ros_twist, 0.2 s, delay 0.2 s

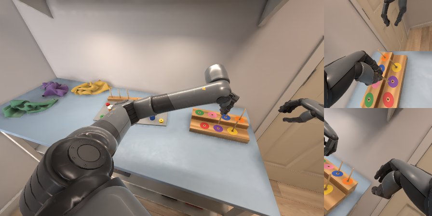R 758 -82 179, 23 44 -87, 72 53 46, 23, tips 17 27 123, 25 66 125, 6 66 125, -14 67 121. L 643 130 152, 0 -2 -100, -95 30 -1, 0, tips 16 -41 124, 24 -53 125, 6 -55 124, -13 -40 64. Base. Head 41 40. Camera 115 55 548, 58 50 -64, 66 -75 0

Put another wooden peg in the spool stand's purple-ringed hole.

right_twist: {linear: {x: 0.000, y: 0.000, z: 0.000}, angular: {x: 0.00, y: 0.00, z: 0.00}}
right_gripper: {position: 0.023}
right_thumb: {thumb_x: 0.000, thumb_y: 0.000, thumb_z: 0.000}
right_index: {index_x: 0.000, index_y: 0.000, index_z: 0.000}
right_middle: {middle_x: 0.000, middle_y: 0.000, middle_z: 0.000}
right_ring: {ring_x: 0.000, ring_y: 0.000, ring_z: 0.000}
left_twist: {linear: {x: -0.001, y: 0.000, z: -0.016}, angular: {x: 0.00, y: 0.00, z: 0.00}}
left_gripper: {position: 0.000}
left_thumb: {thumb_x: 0.000, thumb_y: 0.000, thumb_z: 0.000}
left_index: {index_x: 0.000, index_y: 0.000, index_z: 0.000}
left_middle: {middle_x: 0.000, middle_y: 0.000, middle_z: 0.000}
left_ring: {ring_x: 0.000, ring_y: 0.000, ring_z: 0.000}
cmd_vel: {linear: {x: 0.000, y: 0.000}, angular: {z: 0.00}}
head: {pan: 0.00, tilt: 0.00}
